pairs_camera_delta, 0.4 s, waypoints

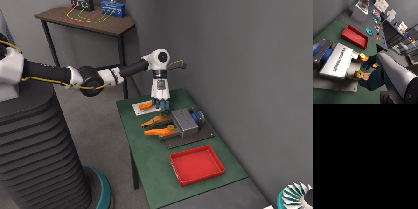R 31 19 975, -2 77 64, 7 64 -76, 35, tips 15 22 124, 24 72 125, 6 73 125, -10 40 66, -21 39 60. Base. Camera 751, 1 -76 -65

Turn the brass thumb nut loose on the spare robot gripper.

position x=+2 y=+24 z=+19 rotation rx=+0.2 ry=+0.2 rz=-0.3 grip=+1 thumb thumb_x=+0 thumb_y=+0 thumb_z=+0 index index_x=+0 index_y=+0 index_z=+0 middle middle_x=+0 middle_y=+0 middle_z=+0 ring ring_x=+0 ring_y=+0 ring_z=+0 little little_x=+0 little_y=+0 little_z=-1 | base forward=+0 left=+0 turn_left=+0.0
